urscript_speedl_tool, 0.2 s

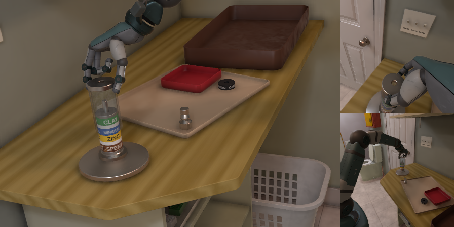R -178 379 988, -22 88 -43, -89 0 46, 34, tips 15 11 124, 15 78 125, 6 44 67. Base. Camera 565, -4 42 91, 100 10 0

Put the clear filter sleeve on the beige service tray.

speedl(in_tool([0.066, 0.000, -0.121, 0.00, 0.00, 0.00]), a=5)
rq_move(202)
set_thumb([0.000, 0.000, 0.000])
set_index([0.000, 0.000, 0.000])
set_middle([0.000, 0.000, -0.012])
set_base([0.000, 0.000, 0.00])
